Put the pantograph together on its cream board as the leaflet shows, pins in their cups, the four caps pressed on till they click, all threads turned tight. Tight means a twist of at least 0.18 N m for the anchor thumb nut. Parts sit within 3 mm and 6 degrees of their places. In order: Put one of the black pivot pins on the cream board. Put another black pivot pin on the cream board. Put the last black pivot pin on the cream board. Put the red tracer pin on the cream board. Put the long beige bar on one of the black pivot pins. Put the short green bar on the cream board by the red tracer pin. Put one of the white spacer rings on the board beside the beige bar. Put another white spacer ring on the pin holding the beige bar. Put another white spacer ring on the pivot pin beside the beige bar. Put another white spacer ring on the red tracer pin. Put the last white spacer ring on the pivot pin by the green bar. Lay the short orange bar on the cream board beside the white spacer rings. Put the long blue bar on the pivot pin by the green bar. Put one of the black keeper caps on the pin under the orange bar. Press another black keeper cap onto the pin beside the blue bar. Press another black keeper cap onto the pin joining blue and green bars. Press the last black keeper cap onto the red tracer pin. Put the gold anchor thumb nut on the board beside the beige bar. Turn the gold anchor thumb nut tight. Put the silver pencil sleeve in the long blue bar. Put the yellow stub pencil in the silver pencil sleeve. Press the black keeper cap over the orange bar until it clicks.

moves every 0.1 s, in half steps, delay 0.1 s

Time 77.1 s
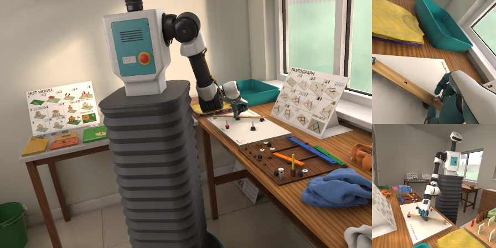C521 R554652671500600502547498588016t517525606i517568607m506543574r490541565l478540558e513596575

R543450478500504500500l500499501
R571466464498506501500r500499501
R587482454498508501500
R589492454497508499500
R578496459497506499500
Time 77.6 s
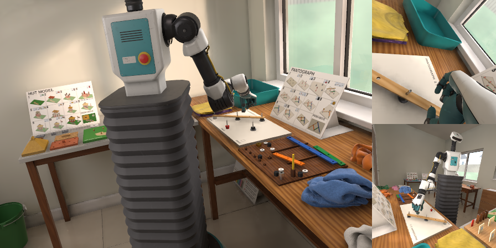C521 R570644663500600501552499586017t517524606i517570607m506543574r490540566l478539559e527594568

R553496471
R526496485
hold
hold
hold
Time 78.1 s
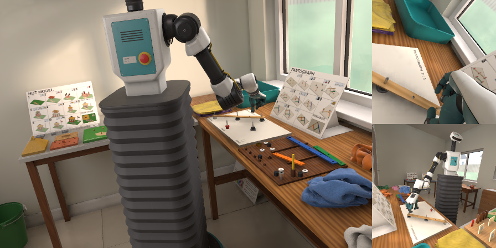C521 R577644660500600500553500585017t517524606i517570607m506543574r490540566l478539559e532592565

B500500498
B500500490
B500500477
R497496499 B500500464
B500500452
B500500442
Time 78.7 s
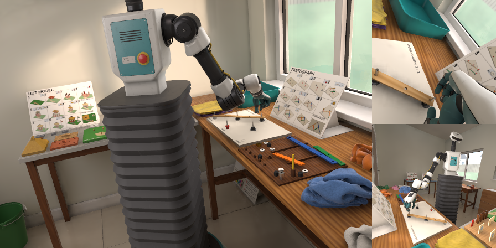C521 R583644652500600500558500582017t517524606i517570607m506543574r490540566l478539559e532592561

B500500433
B500500426
B500500422
B500500420
B500500420
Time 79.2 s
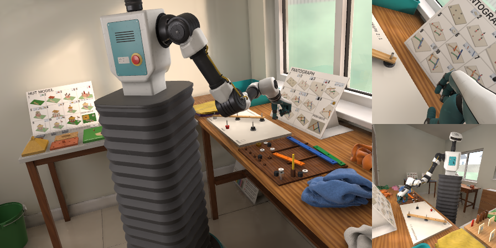C521 R601644618500600500576500565017t517524606i517570607m506543574r490540566l478539559e530592541

B500500421
B500500425
B500500431
B500500438
B500500448
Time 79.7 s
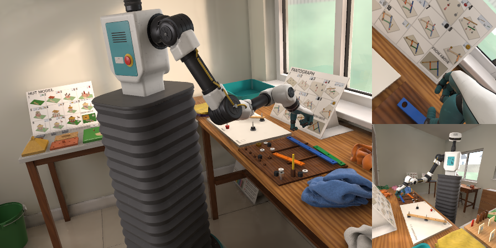C521 R611644571500600500592500540017t517524606i517570607m506543574r490540566l478539559e520592517

B500500459
B500500471
B500500484
hold
hold
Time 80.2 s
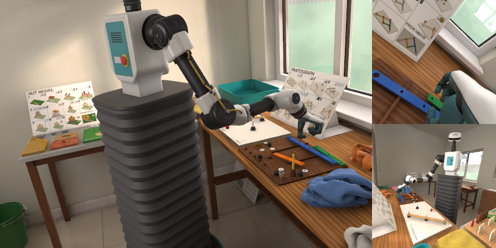C521 R611644553500600500595500530017t517524606i517570607m506543574r490540566l478539559e516592511

hold
R497516508 B500500500
R495538513
R493554519
R495554518
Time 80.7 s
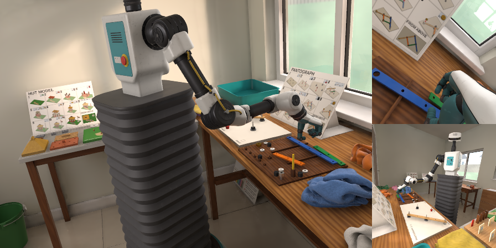C521 R611648554500600500596500530017t517524606i517570607m506543574r490540566l478539559e515592513

R495548513
R497538508t500505500i500495500
R498522505
Ri500495500
Ri500495500
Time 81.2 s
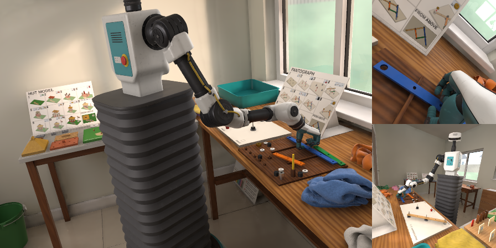C521 R611659557500600500595500530011t517528606i517565608m506543574r490540566l478539559e515593520

Rt500501500i500495500
Rt501502500i501495500
R497498499t500499500i500499500
Rt500502498i500498498m500500499r500500499l501500499
Rt500505497i501495497m500500497r500500497l501500497
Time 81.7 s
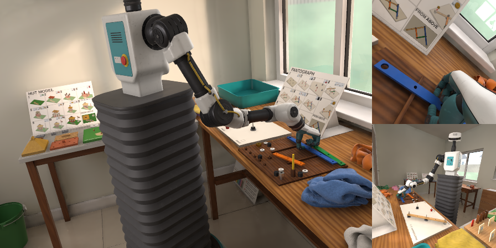C521 R611659557500600500595500530009t517529607i518562608m506543574r490540566l478539559e515593520

Rt500507497i501493497
Rm500500497r500500497
Rt501506498i502492497m500500497r500500497l501501497
Rm500500497
R497496499t501506498m500500497r500500497
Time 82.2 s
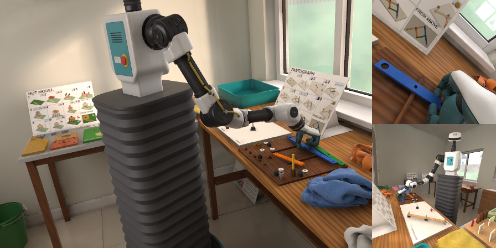C521 R611659557500600500596500530006t518531606i518561608m506544570r490540562l479539555e515593520

Rm500500497r500501497l500500498
hold
Rm500500497r500501497l500500498
hold
R498496501
R497494499m500501498r500501499l500501499
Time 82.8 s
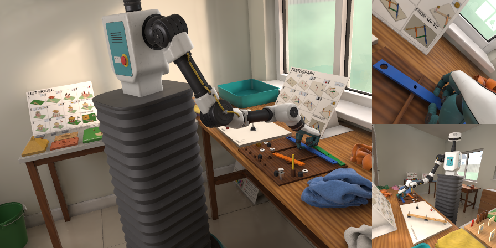C521 R611659557500600500596500530006t518531606i519561608m506544564r490541557l479540552e515593519

R490492498
R480490496
R470492492i500491496r500501499l500501499
R462494489
R461498488
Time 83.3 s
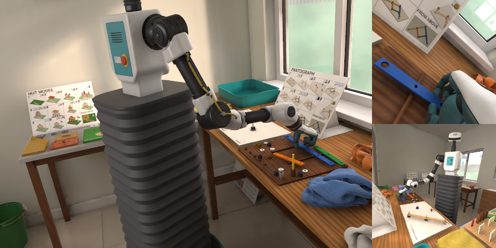C521 R606658555500600500596500530006t518531606i518561608m506545563r490542556l478541551e511595515

R464500490
R475500494
R484502499
Rt500503498i501496498
Rt501500500i500499500
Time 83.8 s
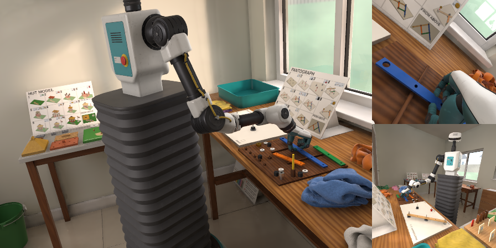C521 R601659554500600500596500530007t518531606i518561608m506545563r490542556l478542550e506596512

R500498500t500498501i500502500
Rt500495500i500504499
Rt499493500i499508499m500499503r500499502l500499501
R498496501t499492500m500500506r500497503l500499503
Rt499497500i499504500m500500506r500498506l501498506
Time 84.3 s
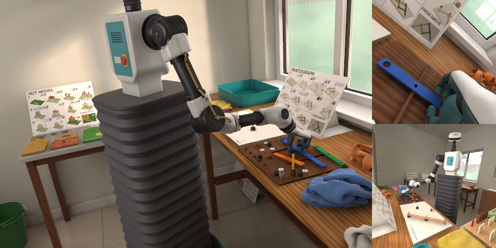C521 R601659553500600500596500530015t518525607i517568608m506544564r490542557l478541551e506595512

Rm500500506
Rm500500505r500500503l500500502
Rm500499504r500500502l500500502
Rm500500503r500500502
Rr500500502
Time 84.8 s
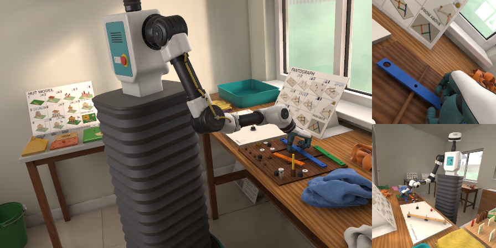C521 R601659553500600500596500530018t517524607i517570608m506543573r490540563l478540557e506596512

Rr500500502l500500502
Rr500500502
hold
Rl501500501
R498494501
R498488501
R500472500
R503458496
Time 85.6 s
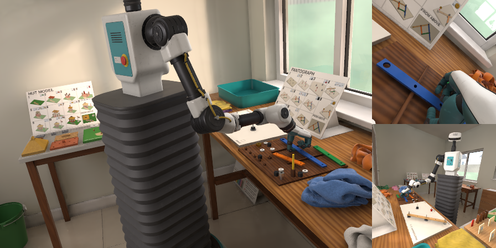C521 R601657553500600500596500530018t517524607i517570608m506544574r490540566l479539560e506595512

R519454484503500501500
R540464468505500502500
R563476450508500503500
R576488440508500503500
R576494437508500503500
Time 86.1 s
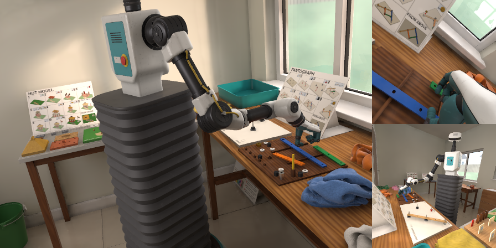C521 R609650547499600503596500530018t517524607i517570608m506544574r490540566l479539560e512592505

R572496442507500501500
R560496449504502500500
R547496460503502501500
R526496476
R511494490502500499500
